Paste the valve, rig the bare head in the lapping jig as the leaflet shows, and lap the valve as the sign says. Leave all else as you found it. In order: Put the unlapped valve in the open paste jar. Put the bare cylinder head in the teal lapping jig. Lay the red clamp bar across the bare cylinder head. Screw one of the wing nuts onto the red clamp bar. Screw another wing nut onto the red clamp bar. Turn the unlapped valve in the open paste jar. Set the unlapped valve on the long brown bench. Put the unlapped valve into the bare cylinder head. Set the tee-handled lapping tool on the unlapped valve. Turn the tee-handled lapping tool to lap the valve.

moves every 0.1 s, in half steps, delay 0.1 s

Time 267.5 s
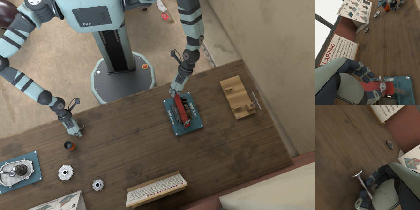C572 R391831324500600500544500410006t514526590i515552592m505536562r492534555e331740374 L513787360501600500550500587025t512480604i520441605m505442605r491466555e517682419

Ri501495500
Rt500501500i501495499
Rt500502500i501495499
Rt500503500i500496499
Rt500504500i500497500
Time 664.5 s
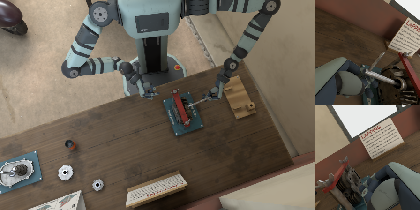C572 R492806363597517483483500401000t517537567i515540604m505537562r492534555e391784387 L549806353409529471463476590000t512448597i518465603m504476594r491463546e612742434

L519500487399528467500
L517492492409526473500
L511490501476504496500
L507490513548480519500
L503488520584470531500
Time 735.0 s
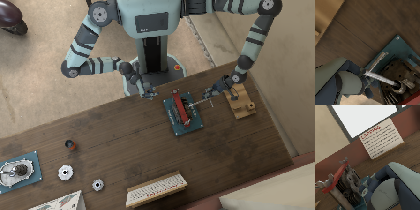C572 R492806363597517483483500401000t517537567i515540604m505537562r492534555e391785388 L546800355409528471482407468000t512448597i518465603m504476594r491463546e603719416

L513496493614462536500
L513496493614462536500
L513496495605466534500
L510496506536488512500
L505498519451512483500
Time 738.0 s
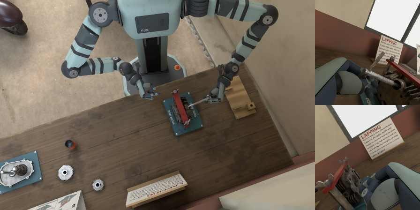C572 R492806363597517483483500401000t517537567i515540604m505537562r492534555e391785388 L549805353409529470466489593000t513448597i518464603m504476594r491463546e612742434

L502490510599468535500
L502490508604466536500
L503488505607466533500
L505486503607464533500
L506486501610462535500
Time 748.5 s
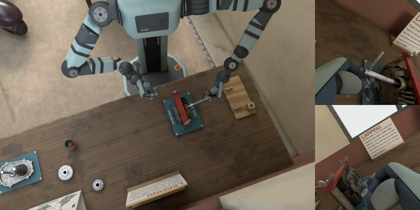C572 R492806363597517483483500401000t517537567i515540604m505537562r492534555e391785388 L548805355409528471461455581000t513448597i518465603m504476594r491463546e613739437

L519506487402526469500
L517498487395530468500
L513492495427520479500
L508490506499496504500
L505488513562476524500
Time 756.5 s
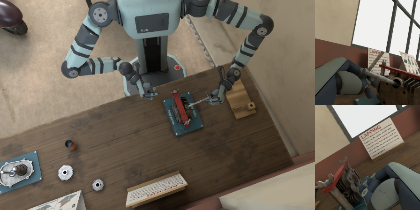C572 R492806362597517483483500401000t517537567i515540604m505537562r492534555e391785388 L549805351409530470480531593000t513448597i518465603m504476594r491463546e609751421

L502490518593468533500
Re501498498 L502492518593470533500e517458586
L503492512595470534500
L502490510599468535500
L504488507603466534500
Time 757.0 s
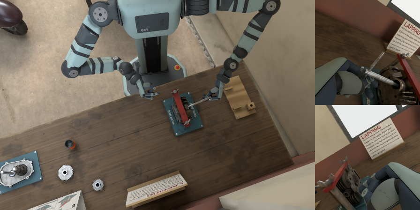C572 R492806363597517483483500401000t517537567i515540604m505537562r492534555e391784388 L548804354409528471460446574000t513448597i518465603m504476594r491463546e613738437

L505488505607464533500
L507488502610464535500
L508486500610462535500
L510488500612462536500
L512488497614462536500
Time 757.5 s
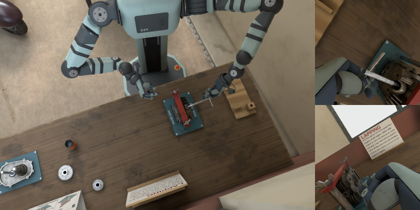C572 R492806363597516483483500401000t517537567i515540604m505537562r492534555e391784388 L546801355409528471472404495000t512448597i518465603m504476594r491463546e606721423

L513490495614462536500
L513494493614462536500
L515496492614462536500
L515496492614462536500
L514496497594468530500
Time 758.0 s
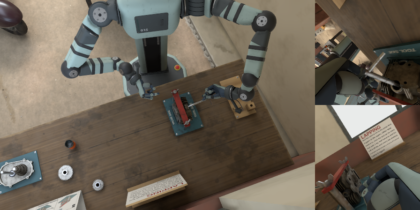C572 R492806362597517483483500401000t517537567i515540604m505537562r492534555e391785388 L546797352409528470518462409000t512448597i518465603m504476594r491463547e598731403

L509496510518492506500
L506498523439518480500
L505504530397530466500
L509510529390532461500e515432560
L512516524388534462500e523456568
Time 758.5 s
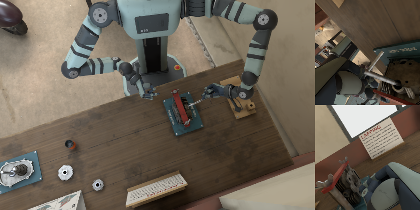C572 R492806362597516483483500401000t517537567i515540604m505537562r492534555e391785388 L545797354409527469505434425000t512448597i518465603m504476594r491463547e600726407

L515522519390534461500e528480571
L518524514390534461500e532504572
L519524510390532461500e537534575
L520524505390532461500e540562577
L520524499392530463500e537586575
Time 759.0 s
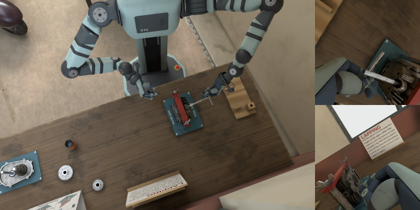C572 R492806363597516484483500401000t517537567i515540604m505537562r492534555e391784388 L546802356408527471467408518000t512448597i518465602m504476594r491463547e607722425

L521522495396530464500e529596567
L521518493399528465500
L522516488401526467500
L521512486404526468500
L519506487402528469500
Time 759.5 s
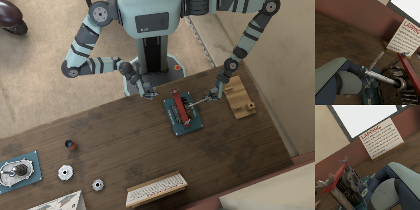C572 R492806363597517483483500401000t517537567i515540604m505537562r492534555e391784388 L548805354409529471463472588000t513448597i518465603m504476594r491463546e613741436

L517498487395530468500
L513492495425520479500
L508490506499496504500
L505488513563476523500
L502488518589470534500
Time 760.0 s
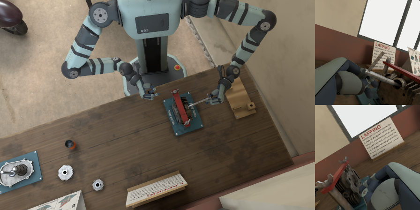C572 R492806362597517484483500401000t517537567i515540604m505537562r492534555e391784388 L549805351409530470474516595000t512448597i518465603m504476594r491463546e610749423

L502490516593470535500e513464579
L503492512597468534500e505466552
L502490510601466535500e494444499
L504490507606466536500e481418457
L505486505608464535500e470410435
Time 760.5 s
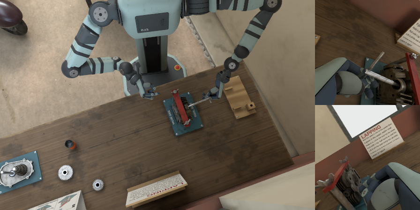C572 R492806363597517483483500401000t517537567i515540604m505537562r492534555e391784388 L547804355409528471460432562000t513448597i518465603m504476594r491463546e612737436

L507486502609464533500t506481485e464424429
L508486500611462534500
L510488498612462536500
L511490495614462536500
L513492493614462536500
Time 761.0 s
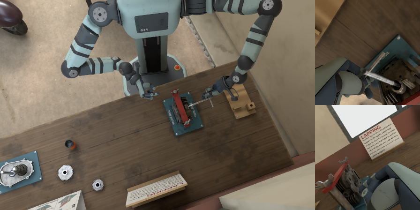C572 R492806362597516483483500401000t517537567i515540604m505537562r492534555e391784388 L546800355409528471482407467000t512448597i518465602m503476594r491463546e604720418

L515494492614462536500
L515496492614462536500
L513496493614462536500
L511496501
L508498517482504494500
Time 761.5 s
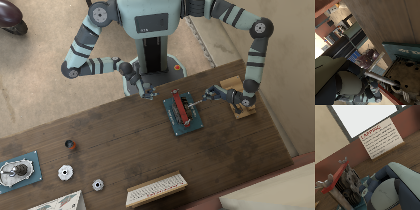C572 R492806362597517483483500401000t517537567i515540604m505537562r492534555e391784388 L546797351409528470524477406000t512448597i518465602m503476594r491463546e598733402

L504500526417524473500
L505506530392532465500
L511514526388532462500t506481486
L514518521388534462500e526466572
L516522517390534461500e530492573
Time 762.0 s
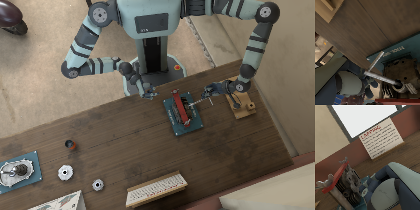C572 R492806362597516484483500401000t517537567i515540604m505537562r492534555e391785388 L545799355409527469493416447000t512448597i518465602m504476594r491463547e601721412

L517524512390532461500e535518574
L518524508390532461500e540544577
L519524503392532463500e540572577
L520522497394530464500e535590574
L521520493397528466500
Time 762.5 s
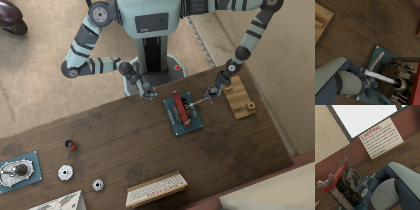C572 R492806363597517483483500401000t517537567i515540604m505537562r492534555e391784388 L547803356408528471462419545000t512448597i518465602m504476594r491463546e610728430

L520518491399528465500
L522514488401526467500
L521510486404526468500
L519502487400528469500
L516496488393530469500
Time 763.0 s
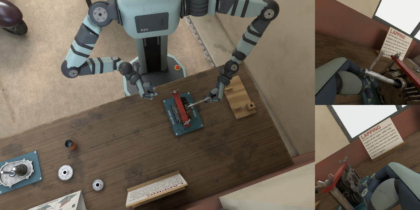C572 R492806362597517483483500401000t517537567i515540604m505537562r492534555e391784388 L549806352409530471469496595000t512448597i518465602m504476594r491463546e612743431

L507496494422522478500
L498498499463508491500
L489500499
L485502498
L483502498
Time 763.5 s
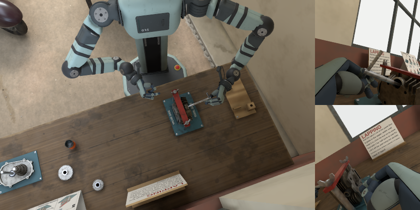C572 R493806363597517484483500401000t517537567i515540604m505537562r492534555e391785387 L549806350410530469482541590000t512447597i518465603m504476594r491463546e608753419

hold
hold
hold
L503496505
L510492508
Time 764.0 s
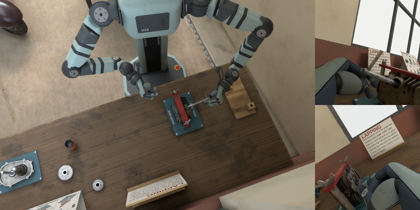C572 R493806363597517483483500401000t517537567i515540604m505537562r492534555e391784388 L548806350410530469482541590000t512447597i518465603m504476594r491463546e607754418

L516492508
L515492509505500505500
L508492508537488516500
L505490513573476527500
L502490518591470533500
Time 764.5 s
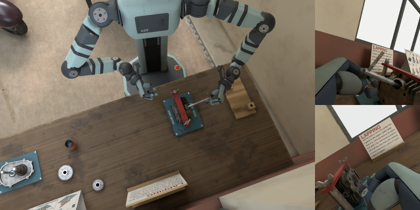C572 R492806362597517483483500401000t517537567i515540604m505537562r492534555e391785388 L549805351409530470473514595000t512448597i518465603m504476594r491463546e611747425

Re501498498 L502490518593470533500e517458586
L501492512595470534500e510464566
L502490510599468535500
L504488507603466534500
L505488505605466534500
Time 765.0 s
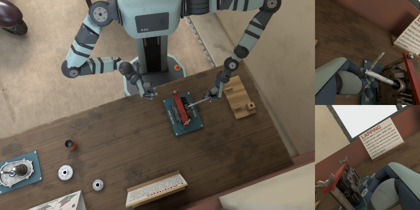C572 R492806363597517483483500401000t517537567i515540604m505537562r492534555e391784387 L548804355409528471459438567000t512448597i518465603m504476594r491463546e613738437

L507488502608464535500
L508486500611462534500
L510488498613462534500
L512490497614462536500t507480485
L511490495614462536500
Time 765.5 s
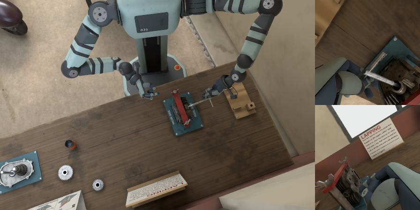C572 R492806363597516483483500401000t517537567i515540604m505537562r492534555e391784387 L546800355409528471479406474000t512448597i518465602m504476594r491463546e604720419

L513494493614462536500
L515496492614462536500
L515496492614462536500
L514496497594468530500
L509496510518492506500
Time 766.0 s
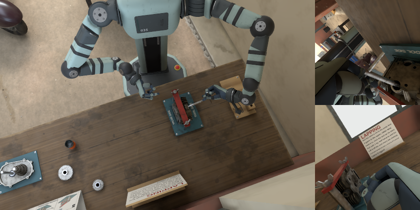C572 R492806362597517483483500401000t517537567i515540604m505537562r492534555e391784387 L546797351409529470521471407000t512448597i518465603m504476594r491463547e598731403

L506498523437516480500
L505504530397530466500
L509510529390534461500
L512516524390534461500e520454565
L515520519390534461500e528482573
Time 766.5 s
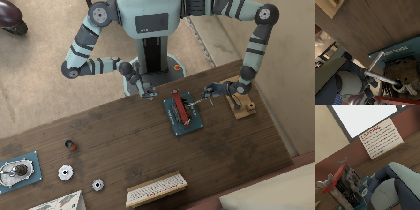C572 R492806362597516483483500401000t517537567i515540604m505537562r492534555e391784388 L545799355409527470492415448000t512448597i518465603m504476594r491463547e602720414

L518524514388534462500e535508576
L519526510390532461500e537534573
L520524505392532463500e539560575
L520524499394530462500e537586575
L521522495394530464500
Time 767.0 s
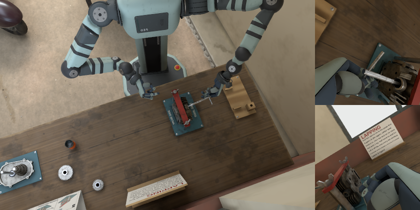C572 R492806363597516484483500401000t517537567i515540604m505537562r492534555e391784387 L546803356408528471463415537000t512448597i518465603m504476594r491463547e609726429

L521520493397528466500
L522516488399526467500
L521512486404526468500
L521506486402526469500
L517498487395530468500
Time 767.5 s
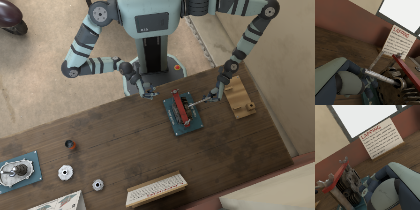C572 R492806363597517483483500401000t517537567i515540604m505537562r492534555e391784387 L549806353409530471467489594000t513448597i518465603m504476594r491463546e612742433

L513492495427520479500
L508490506501496504500
L505488513563476523500
L502488518588470532500
L502490516591470533500e513462577
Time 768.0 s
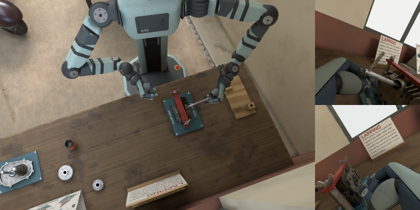C572 R492806363597517484483500401000t517537567i515540604m505537562r492534555e391784387 L549805353409530471466490594000t512448597i518464603m504476594r491463546e612743432

L503492512595468534500
L504490507601466535500
L504488507606464536500
L505486505608464535500
L507486502610464535500
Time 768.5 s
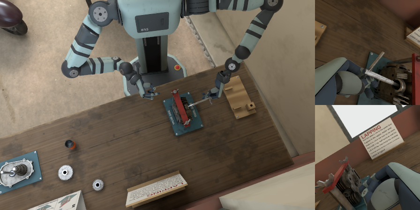C572 R492806362597517483483500401000t517537567i515540604m505537562r492534555e391784387 L547802355408528471462415537000t512448597i518464603m504476594r491463546e610728430

L508488500611462534500
L510488498611462534500
L511490495612462536500
L513492493614462536500
L515494492614462536500
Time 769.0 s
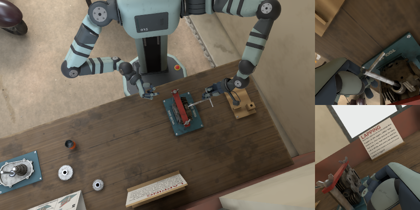C572 R492806362597517483483500401000t517537567i515540604m505537562r492534555e391784387 L546799354409528470491415448000t512448597i518465603m504476594r491463547e602720414

L515496492614462536500
L513496493614462538500
L514496497592470529500
L513498503549484515500
hold
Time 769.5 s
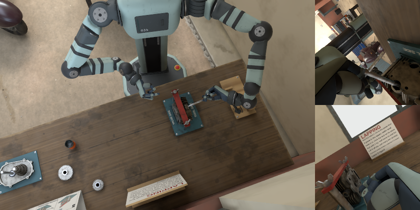C572 R492806362597517483483500401000t517537567i515540604m505537562r492534555e391784388 L546797351409528470528490404000t512448597i518465603m504476594r491463547e598738401

hold
hold
L508500515457512486500
L504500524412526470500
L505504528392532463500
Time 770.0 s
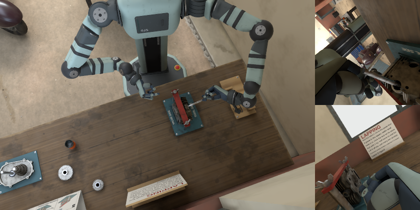C572 R492806362597517483483500401000t517537567i515540604m505537562r492534555e391784388 L546797352409528470522471407000t512448597i518465603m504476594r491463546e599736402

L509512527390532461500e515428560
L512518522390534461500e521454567
L513520519389534459500e526478572
L516524515389534459500e532502572
L519526510390534461500e539532575
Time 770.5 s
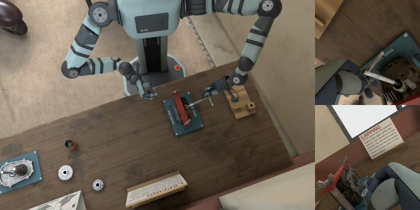C572 R492806363597517483483500401000t517537567i515540604m505537562r492534555e391785387 L545800356409527470480405475000t512448597i518465603m504476594r491463547e603720417

L519524503392532463500e542558578
L520524499394530464500
L519522495394530464500
L521520493397528466500
L520516489399526467500
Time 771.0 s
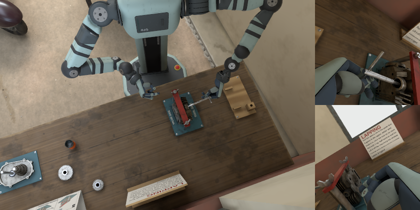C572 R492806363597517483483500401000t517537567i515540604m505537562r492534555e391784387 L547804355408528472460438568000t512448597i518465603m504476594r491463546e612734435

L521512486404526468500
L519506487402526469500
L517498487395530468500
L513492493420522476500
L509490504492498502500
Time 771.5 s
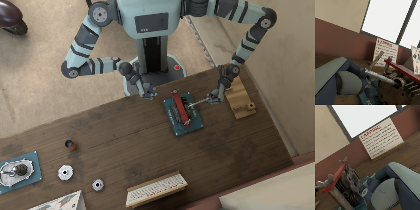C572 R492806362597517483483500401000t517537567i515540604m505537562r492534555e391784387 L549806351409530471478524595000t512448597i518465603m504476594r491463546e610748425

L505488513559478522500
L502488518588470532500
L502490516593470533500e513460579
L503492512595468534500
L502490508601466535500
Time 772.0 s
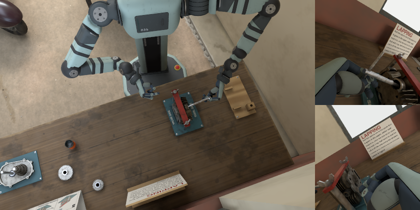C572 R492806363597517483483500401000t517537567i515540604m505537562r492534555e391784387 L548804354409529471460458581000t512448597i518464603m504476594r491463546e613740437

L504490507606466536500
L505488505606464536500
L506488501607464533500
L508486500611462534500
L510488498614462536500
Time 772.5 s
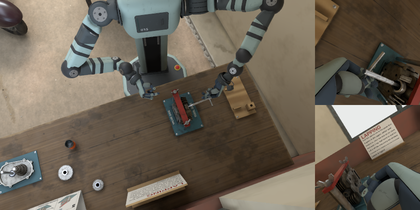C572 R492806363597517483483500401000t517537567i515540604m505537562r492534555e391784387 L547801355409528471468406510000t512448597i518465603m504476594r491463546e608724426

L511490495614462536500
L511492493614462536500
L513496493614462536500
L513496493614462536500
L513496493614462536500
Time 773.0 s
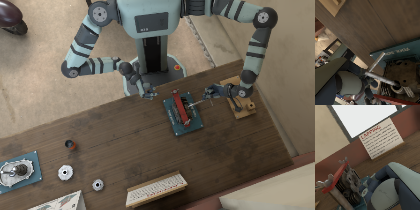C572 R492806362597517483483500401000t517537567i515540604m505537562r492534555e391784387 L546798353409528471507440420000t512448597i518465603m504476594r491463547e599724407

L512496499574474523500
L507498513491500498500
L504502526423522474500
L505506530394532464500
L509514527388534462500
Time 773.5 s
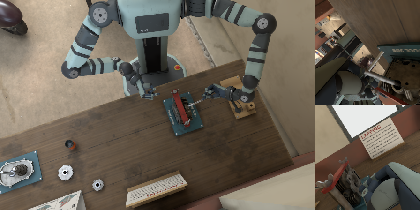C572 R492806362597517483483500401000t517537567i515540604m505537562r492534555e391784388 L545797354409528470507437423000t512448597i518465603m504476594r491463547e600724408

L514518521388534462500e524464570
L515522517390534461500e531490575
L517524512390532461500e535516576
L518524508390532461500e540542577
L519524503392532463500e540568577
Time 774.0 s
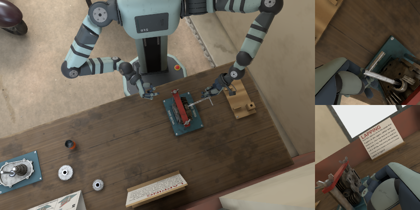C572 R492806363597516483483500401000t517537567i515540604m505537562r492534555e391784387 L546802356408527471467407514000t512448597i518465603m504476594r491463547e608723426

L520524497394530464500e534590572
L521522493397528466500
L520518491399528465500
L522514488401526467500
L521510486404526468500
